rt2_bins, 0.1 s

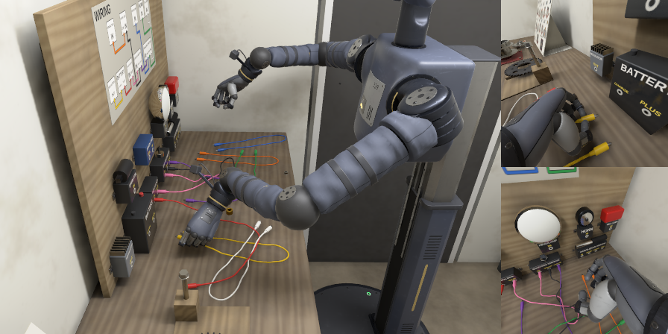R 523 -340 234, 27 47 -84, 69 -70 -17, 10, tips 18 29 107, 18 65 108, 6 43 75, -10 40 66, -21 39 60. L 619 107 23, 49 -14 -86, -28 -96 0, 1, tips 18 -35 106, 19 -56 108, 7 -45 63, -10 -43 56, -22 -41 51. Base. Camera 466 983 781, -3 -86 -51, -100 3 1

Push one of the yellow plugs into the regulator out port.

0 128 128 128 128 128 128 226 128 128 128 128 128 128 128 128 128 128 128 128 128 128 128 128 131 137 125 130 132 255 128 128 128 128 128 128 128 128 128 128 128 128 128 128 128 128 128 128
